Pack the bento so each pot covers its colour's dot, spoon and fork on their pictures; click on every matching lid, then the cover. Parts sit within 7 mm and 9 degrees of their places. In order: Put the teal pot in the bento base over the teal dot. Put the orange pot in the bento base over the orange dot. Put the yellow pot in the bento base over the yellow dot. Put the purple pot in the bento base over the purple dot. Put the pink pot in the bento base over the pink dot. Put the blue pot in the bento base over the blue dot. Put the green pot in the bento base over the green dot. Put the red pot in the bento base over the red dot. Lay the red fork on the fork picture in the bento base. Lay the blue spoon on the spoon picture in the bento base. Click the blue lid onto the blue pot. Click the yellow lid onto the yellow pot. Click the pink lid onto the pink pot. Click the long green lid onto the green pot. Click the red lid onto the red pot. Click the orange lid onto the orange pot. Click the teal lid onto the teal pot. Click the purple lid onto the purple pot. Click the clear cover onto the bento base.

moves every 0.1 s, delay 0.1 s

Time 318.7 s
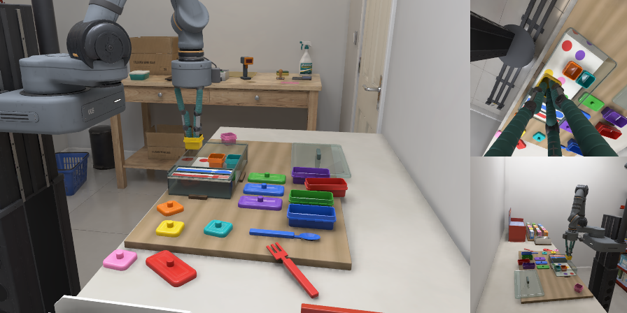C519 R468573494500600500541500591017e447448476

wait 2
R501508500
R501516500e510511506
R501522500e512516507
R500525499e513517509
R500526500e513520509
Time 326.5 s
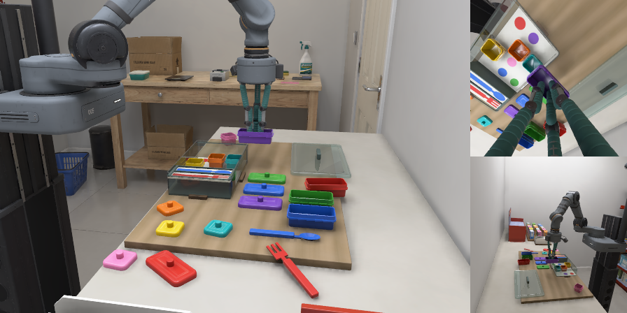C519 R505572506501600500516500599018e466461482

R464502526
R472502520500500501500
R481502514
R489501508
R494501504
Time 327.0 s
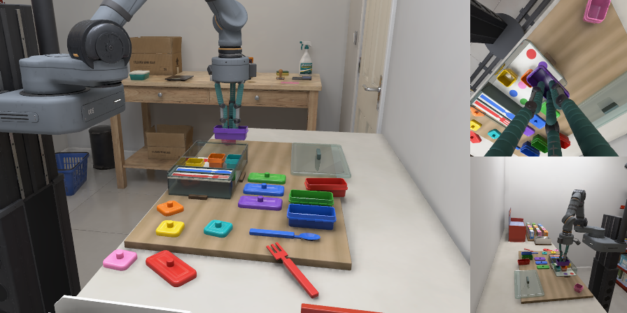C519 R491573515501600500516500599018e459458488

hold
R499500500
hold
hold
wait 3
R500508500
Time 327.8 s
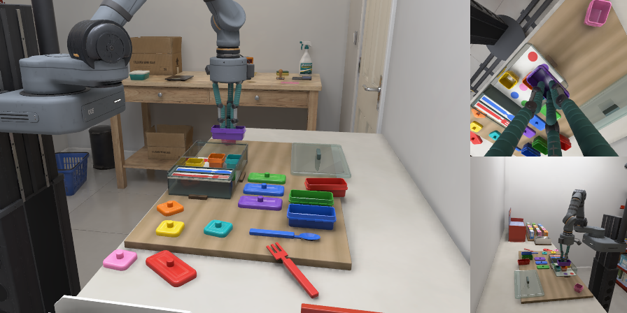C519 R490573516500600500516500599018e459458488

R500516499500499500500
R500523499
R500526500
R500526500
R500524500
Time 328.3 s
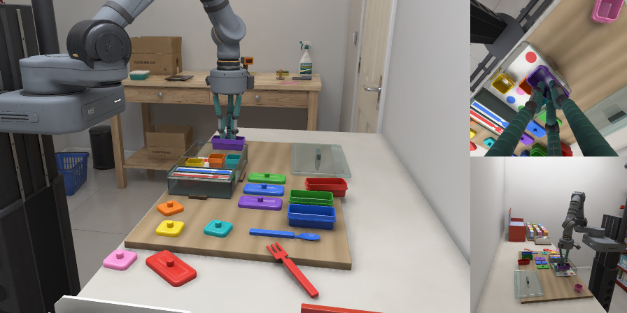C519 R490583516500600500515500599018e463463491

R500518500
R500511500
R500506500
R500503500
hold
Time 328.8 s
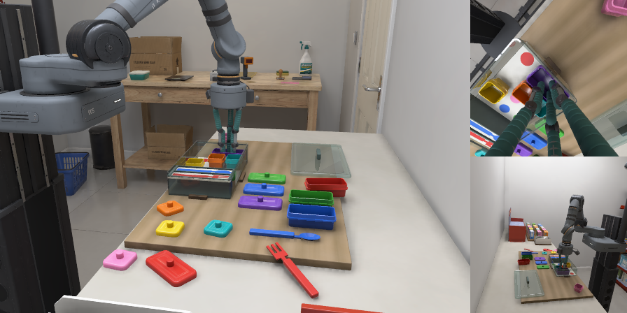C519 R490591516500600500515500599018e466468494

R500501500
R500501500500500500490
R500501500500500500490
R500500500500500500490
R500500500500500500492
R500500500500500500491
